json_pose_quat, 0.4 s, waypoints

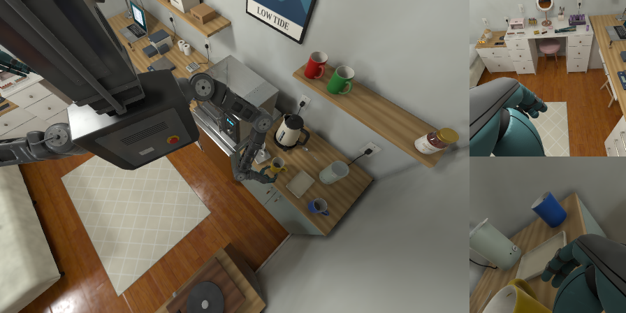R -282 -486 951, 17 -93 -31, -98 -13 -16, 51, tips 15 14 124, 24 80 125, 6 81 125, -10 40 66. L 363 297 1565, 5 -44 -90, -81 -54 22, 96, tips 15 12 123, 21 -106 124, 4 -106 125, -13 -107 122. Base. Camera -496 -137 2000, 37 -16 -92, -47 -88 -3
{"right": {"position": [-0.282, -0.486, 0.951], "rotation": [0.334, 0.576, -0.570, 0.481], "gripper": 0.051, "thumb": [0.015, 0.014, 0.124], "index": [0.024, 0.080, 0.125], "middle": [0.006, 0.081, 0.125], "ring": [-0.010, 0.040, 0.066]}, "left": {"position": [0.363, 0.297, 1.565], "rotation": [0.192, 0.869, -0.438, 0.125], "gripper": 0.096, "thumb": [0.015, 0.012, 0.123], "index": [0.021, -0.106, 0.124], "middle": [0.004, -0.106, 0.125], "ring": [-0.013, -0.107, 0.122]}, "base": [0.000, 0.000, 0.000]}

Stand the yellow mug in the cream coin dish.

{"right": {"position": [-0.296, -0.482, 0.951], "rotation": [0.291, 0.591, -0.547, 0.516], "gripper": 0.026, "thumb": [0.015, 0.026, 0.124], "index": [0.024, 0.068, 0.125], "middle": [0.006, 0.068, 0.125]}, "left": {"position": [0.364, 0.297, 1.566]}}
